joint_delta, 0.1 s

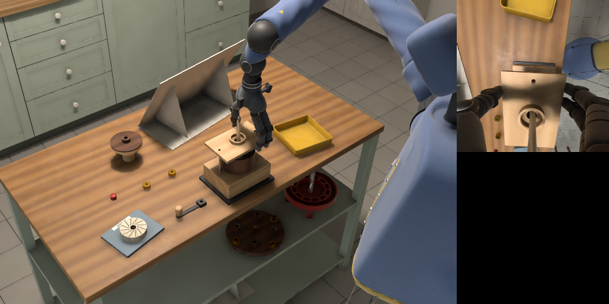R joints 124 37 -119 124 -69 18 17, 630 -164 1026, 1 0 -100, -92 39 -1, 110, tips 0 -67 177, 15 65 179, -15 66 178. Torso joints 661. Camera 24 1093 2122, 36 -67 -64, -87 -49 1

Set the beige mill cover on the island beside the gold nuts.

R534501508496488540496485t500525499i500480500m500478500
